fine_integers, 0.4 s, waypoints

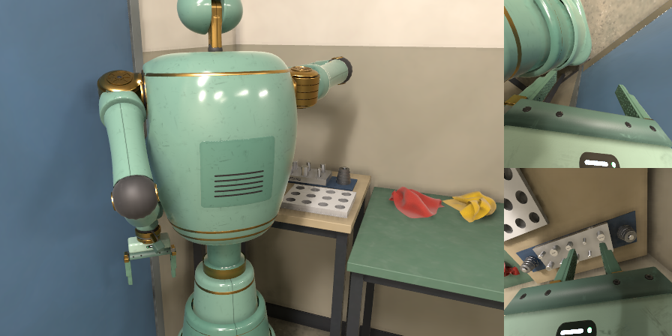R 486 -310 1062, 0 0 -100, 72 70 0, 42. L 33 205 775, 0 0 -100, 0 100 0, 110. Base. Camera -1053 256 1448, 90 -29 -31, -31 -95 0
48599,-30965,106185,12243,28891,45,4249,3343,20538,77456,-31,-31376,4,11000,0,0,0

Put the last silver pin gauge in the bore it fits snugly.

done
